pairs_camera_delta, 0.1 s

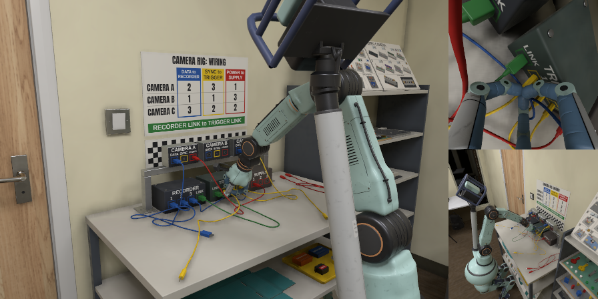R 18 166 1281, -34 71 62, 47 -44 76, 1, tips 0 -9 133, 5 3 130, -8 5 134. Base. Camera 1296, 0 -98 -20

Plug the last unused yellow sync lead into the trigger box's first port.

position x=+2 y=+1 z=-1 rotation rx=-0.1 ry=+0.1 rz=-0.1 grip=+1 thumb thumb_x=+0 thumb_y=-2 thumb_z=-2 index index_x=+5 index_y=+3 index_z=+1 middle middle_x=-1 middle_y=+0 middle_z=-3
